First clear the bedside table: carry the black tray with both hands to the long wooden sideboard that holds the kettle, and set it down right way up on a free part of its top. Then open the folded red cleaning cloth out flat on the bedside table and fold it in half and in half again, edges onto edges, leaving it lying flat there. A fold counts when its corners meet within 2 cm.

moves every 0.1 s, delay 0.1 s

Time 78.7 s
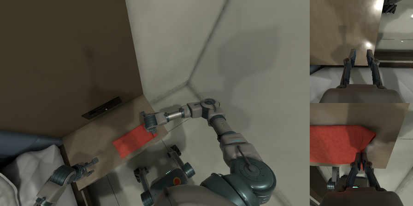C569 R492716281497600498583503556003e571654298 L405702223500600500551500414031e387616151

R468473480e458493498
R466479478e458496493
R464486476
R462495476
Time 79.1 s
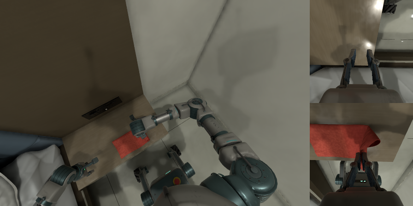C569 R478705273500600500582500557003e554652297 L405702223500600500551500414031e387616152

R462502477
R465508477
R469513479
R472516482e472503480
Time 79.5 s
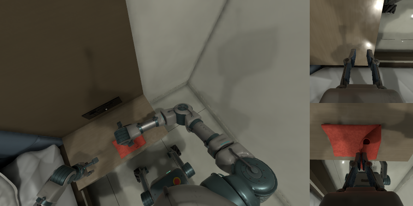C569 R461706263501600500582500557003e536654289 L406702223500600500551500414031e388616152

R476517485
R483512490
R491507493
R497503497
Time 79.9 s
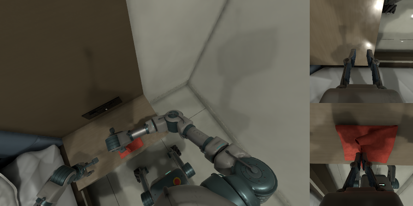C569 R450713256500600500582500557003e526654281 L406702223500600500551500414031e388616151

hold
R501499500
hold
hold
R497498498
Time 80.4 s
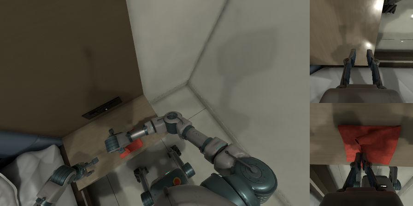C569 R449714255500600500582500557003e526655280 L406702223500600500551500414031e388616152

R493498495
R490498491
R487498489
R489499491
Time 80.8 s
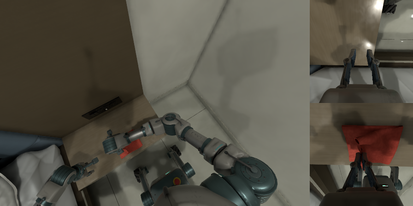C569 R446714253500600500582500557003e523655277 L406702223500600500551500414031e388616152

R492498494
R496498497
hold
hold
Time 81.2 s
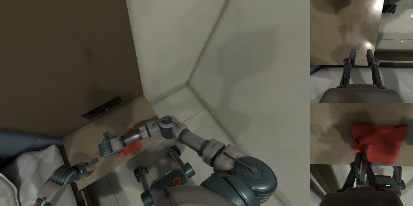C569 R442714250500600500582500557003e519654274 L406702223500600500551500414031e388616152

hold
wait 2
R500502499
R499507498
R498511497
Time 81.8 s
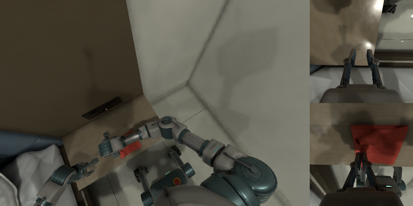C569 R442715250500600500582500557003e519654274 L406702223500600500551500414031e388616152

R498513497
R498512497
R499509498500500500519
hold
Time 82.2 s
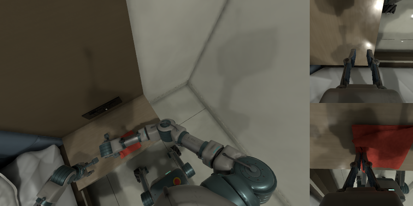C569 R441721249500600500582500557003e518656270 L406702223500600500551500414031e388616152

hold
hold
R500498499
R496497496
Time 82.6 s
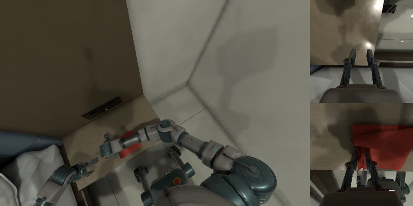C569 R441722249500600500582500557022e517656270 L406702223500600500551500414031e388616152

R493495494
R495496496
R498498498e494495497
R495501496
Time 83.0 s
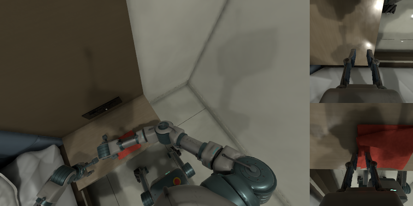C569 R438721247500600500582500557022e515656268 L406702223500600500551500414031e388616152

R492503494
R494504494
R497504497
hold
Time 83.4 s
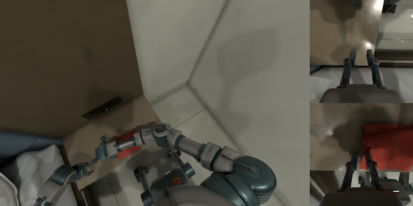C569 R435723246501600500582500557022e512655265 L406702224500600500551500414031e388616152

R501498499
R501491499
R502483500500500500508
R507478504
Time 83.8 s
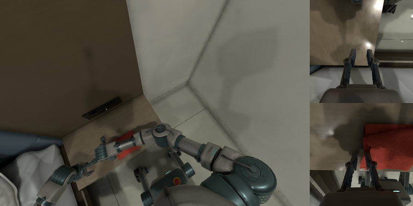C569 R435722245500600500582500557022e512654264 L406702223500600500551500414031e388616152

R511478508
R509485506
hold
hold
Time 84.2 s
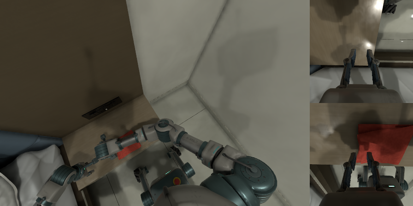C569 R438715247500600500582500557030e515653270 L406702223500600500551500414031e388616152

hold
hold
hold
R498498509500500501497
R494497519500500501494
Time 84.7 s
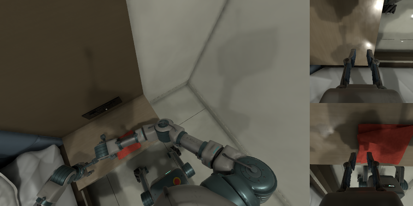C569 R438715248500600500582500557030e515653270 L406702224500600500551500414031e388616152

R490497530
R488498535
R491502530
R495507520
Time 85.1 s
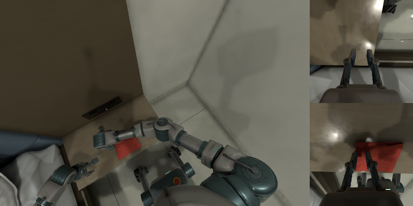C569 R433715261500600499582500557024e513650271 L406702223500600500551500414031e388616152

R498513509
R500516502501500500497
R501515499
R501510500
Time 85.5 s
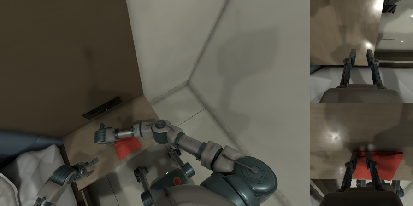C569 R432721265501600500582500557024e511650268 L406702223500600500551500414031e388616152

R501499499e497497499
R502489499500500501508e500495505
R505478501e504494511
R511471503500500500510e509495517
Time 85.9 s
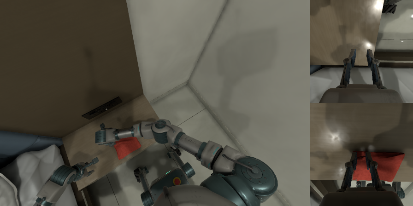C569 R432720265500600500582500557022e511650268 L406702224500600500551500414031e388616152

R525473507500500499503e521500527
R539479512499500499500e533504533
R547482515499500499495
R549482515499500499507
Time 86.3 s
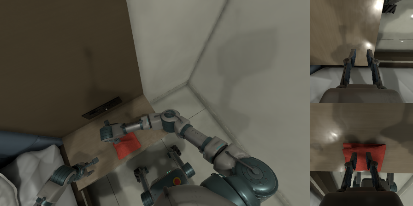C569 R445710269499600500582500557025e522650281 L406702223500600500551500414031e388616152

R550484515
R550484516500500499503
R551484516e544496523
R550484515499500499503e544493521
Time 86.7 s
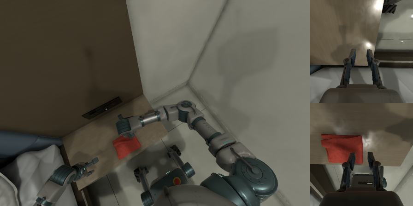C569 R466703275499600501582500557035e542651293 L406702223500600500551500414031e388616152

R550483516
R548484516
R539487512
R528490509
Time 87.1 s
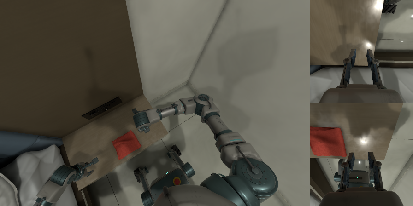C569 R486696282499600500582501557038e562648301 L406702223500600500551500414031e388616151

R515495505
hold
hold
hold
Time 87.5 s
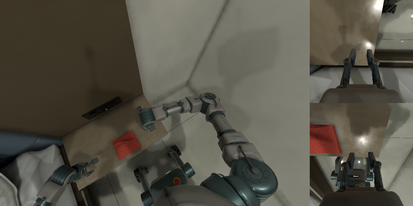C569 R492695283500600500582500557038e569647302 L406702223500600500551500414031e388616151

R496500495
R489502489501501500500
R479506481501503499500
R471509475501504498500e461509489
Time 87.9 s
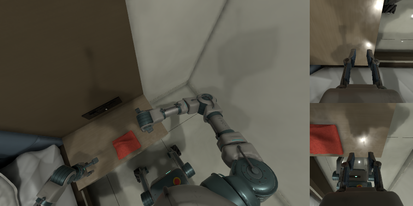C569 R488696280501600500583499556038e566648302 L405702223500600500551500414031e387616151

R466511470501504498500e456509485
R463511468501504499500e455510481
R463511467501504499500e455510477
R463511466502504499500e456508474
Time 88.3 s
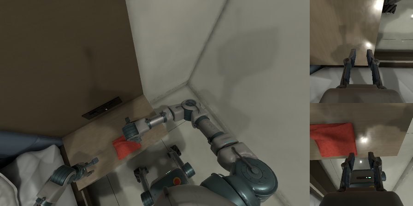C569 R472701267504600501586496551038e547652295 L406702223500600500551500414031e388616151

R463511467502505500500e458506471
R463511468501505500497e460504469
R465512470501504500500e462502468
R468514473501503500500
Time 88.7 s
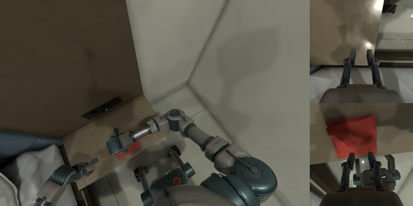C569 R456707253507600503589493545035e528654283 L406702223500600500551500414031e388616152

R473517479
R479517485500501501500
R486513492
R492509496
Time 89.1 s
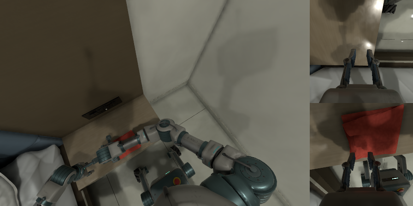C569 R445715245508600504590491542035e517655270 L406702223500600500551500414031e388616152

R497504499
hold
hold
R501498507500499501500
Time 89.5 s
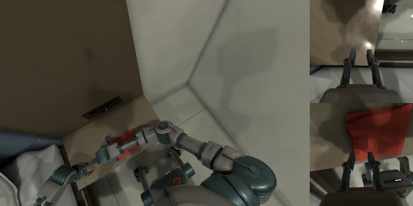C569 R443717244507600504590492542035e515655268 L406702224500600500551500414031e388616152

R501498514499498502504
R501497521498496504500
R502497525498495505504
R502497522498496504500
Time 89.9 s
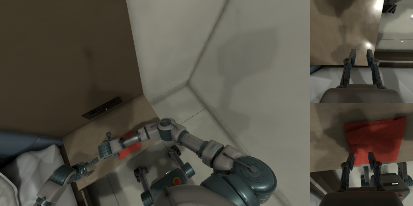C569 R443717252503600502588496546040e518655272 L406702224500600500551500414031e388616152

R500498517498497502500
R497501514
R494505513500500501500e494495499
R492507511
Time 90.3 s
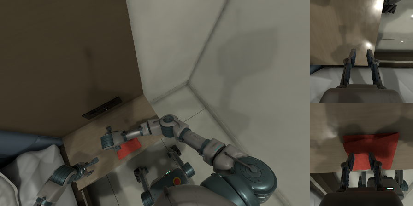C569 R442718259500600500587500550040e520655276 L406702223500600500551500414031e388616152

R492507509
R492507508
R493507508
R494505506
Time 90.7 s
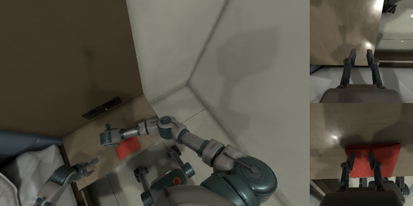C569 R438722264500600500587500549040e517653274 L406702223500600500551500414031e388616152

R496503504
R498502502
R500501501
hold
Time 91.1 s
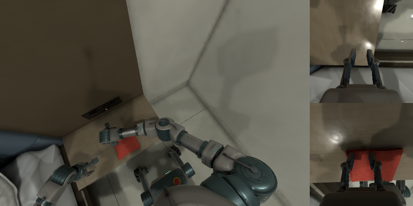C569 R436724265500600500587500549040e515653271 L406702223500600500551500414031e388616152

R501498500
R501492500
R502484500
R504477496
R505474493
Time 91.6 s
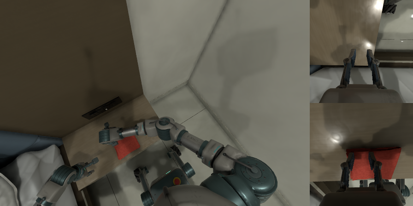C569 R437721265500600500587500549040e516652273 L406702223500600500551500414031e388616152

R504483495
R502493498
R501498499
hold
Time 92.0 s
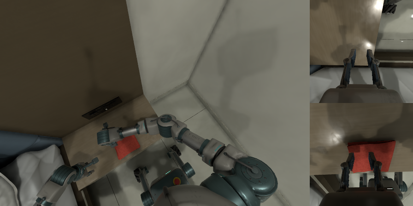C569 R438714263500600500587500549040e517651275 L406702223500600500551500414031e388616152

R501498499
R503494495
R505490489500500500504
R509484481e501498503
R513478472500500500506
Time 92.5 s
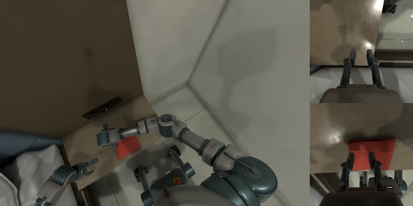C569 R439712261500600500587500549041e518651275 L406702223500600500551500414031e388616152

R516477466
R517481461500500500503
R518485458
R518487456e496506490
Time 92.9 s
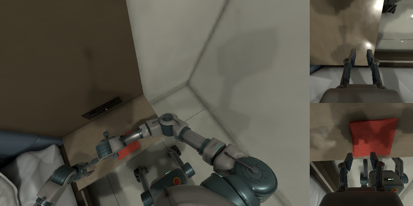C569 R444704247499600500587501549050e519652276 L406702223500600500551500414031e388616152

R518489458e495505489
R516491463499500499503e495505488
R512493472
R508495483
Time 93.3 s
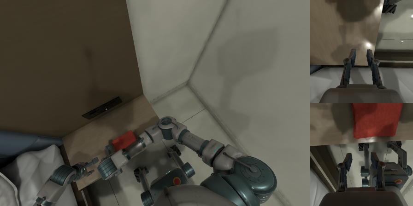C569 R451700229499600500587501549053e518655273 L406702224500600500551500414031e388616152

R504497492
hold
hold
hold
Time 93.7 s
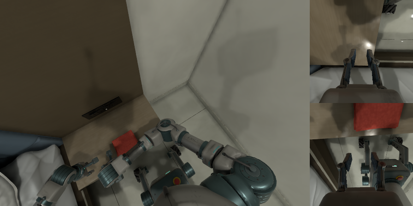C569 R453699225500600500587500549053e518656271 L406703224500600500551500414031e388617152

hold
hold
hold
hold
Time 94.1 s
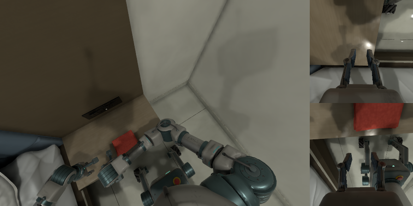C569 R453699225500600500587500549053e518656271 L406703224500600500551500414031e388617152

hold
hold
hold
hold
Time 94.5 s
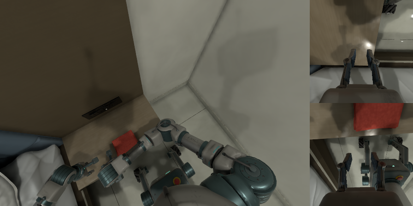C569 R453699225500600500587500549053e518656271 L406703224500600500551500414031e388617152

done
